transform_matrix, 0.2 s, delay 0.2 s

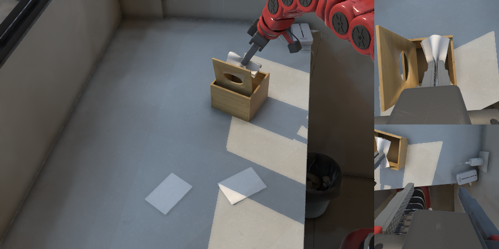R 613 -397 341, 0 0 -100, -19 -98 0, 80. L 672 -210 156, 40 -18 -90, -35 -93 3, 3. Camera 583 722 929, 19 -64 -74, -97 -21 -7
right matrix: 0.982 -0.190 -0.001 0.613 -0.190 -0.982 0.002 -0.397 -0.002 -0.002 -1.000 0.341; gripper: 0.080
left matrix: 0.845 -0.355 0.400 0.672 -0.309 -0.935 -0.176 -0.210 0.437 0.025 -0.899 0.156; gripper: 0.003

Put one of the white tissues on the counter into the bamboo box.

right matrix: 0.982 -0.190 -0.001 0.613 -0.190 -0.982 0.002 -0.397 -0.001 -0.002 -1.000 0.341
left matrix: 0.850 -0.354 0.390 0.673 -0.312 -0.935 -0.169 -0.209 0.425 0.022 -0.905 0.122; gripper: 0.006
